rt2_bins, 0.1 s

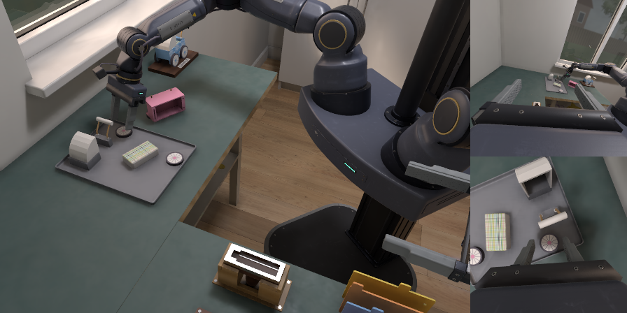R 612 -396 49, 34 14 -93, 39 -92 0, 56. L 386 329 359, 57 -82 -7, -81 -57 15, 110. Camera 721 499 724, -34 -64 -69, -89 45 3

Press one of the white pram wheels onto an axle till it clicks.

0 128 128 128 128 128 128 125 128 128 128 128 128 128 0
